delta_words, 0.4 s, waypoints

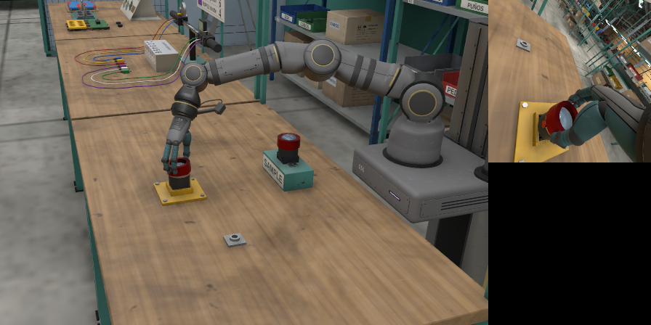R -148 573 1215, 0 100 0, -41 0 -91, 52, tips 13 7 104, 21 71 105, 5 71 105. Base. Camera 653, 1 42 91, 100 -2 0

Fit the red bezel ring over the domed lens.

R right 1 down 7 near 1 cw 16 close 14t501517498i499492500m500491499 B500500500
